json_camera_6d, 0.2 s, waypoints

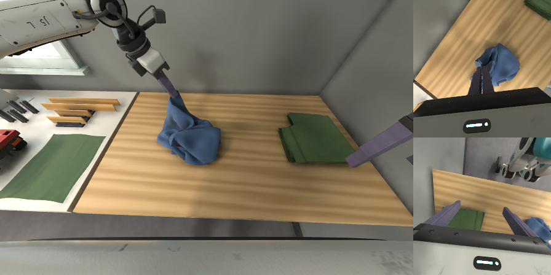R 388 49 296, 0 62 79, -100 0 0, 128. L -121 -160 491, 28 36 89, 67 59 -45, 4. Base. Head 0 52. Camera 1327, 0 -61 -79
{"right": {"position": [0.388, 0.049, 0.296], "rotation": [0.001, 0.788, -0.615, -1.000, 0.000, -0.001], "gripper": 0.128}, "left": {"position": [-0.121, -0.160, 0.491], "rotation": [0.690, -0.719, 0.077, 0.668, 0.593, -0.450], "gripper": 0.004}, "base": [0.000, 0.000, 0.000], "head": [-0.001, 0.909]}

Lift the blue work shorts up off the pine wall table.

{"right": {"position": [0.388, 0.049, 0.296], "rotation": [0.001, 0.789, -0.615, -1.000, 0.000, -0.001], "gripper": 0.128}, "left": {"position": [-0.111, -0.187, 0.435], "rotation": [0.673, -0.739, 0.034, 0.668, 0.587, -0.457], "gripper": 0.006}, "base": [0.000, 0.000, 0.001], "head": [-0.003, 0.908]}
